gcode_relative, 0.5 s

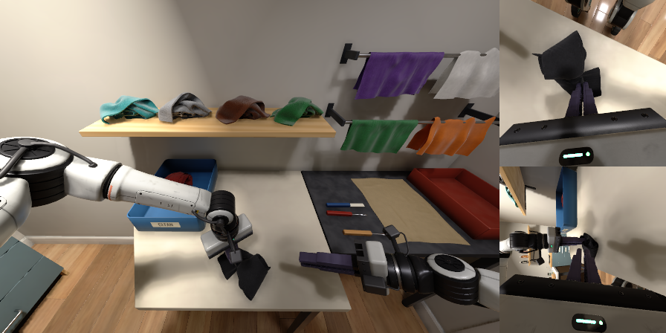R 350 -144 121, 30 85 -43, -15 -40 -90, 7. L 400 53 19, 3 -4 -100, -51 86 -5, 4. Base. Head 0 38. Camera 156 0 576, 79 0 -61, 0 -100 0

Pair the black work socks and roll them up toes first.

T1 G91 G1 X0.0 Y0.0 Z0.0 A0.0 B0.0 C0.0 S8.5
T2 G91 G1 X-7.4 Y5.9 Z9.5 A-3.9 B-2.2 C0.1 S0.0
